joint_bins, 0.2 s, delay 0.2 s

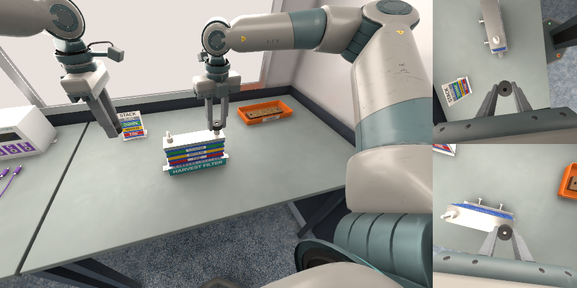R joints 118 46 -107 112 -71 86 67, 545 -244 173, 0 0 -100, -8 -100 0, 36. L joints 126 17 -118 91 126 -77 137, 604 57 219, -1 0 -100, -97 24 1, 38. Torso joints 589. Base. Head -26 43. Camera 129 -38 519, 65 -32 -69, -44 -90 0

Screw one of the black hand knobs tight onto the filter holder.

135 126 118 128 131 121 212 57 128 128 128 128 128 128 128 57 129 128 128 128 128 128
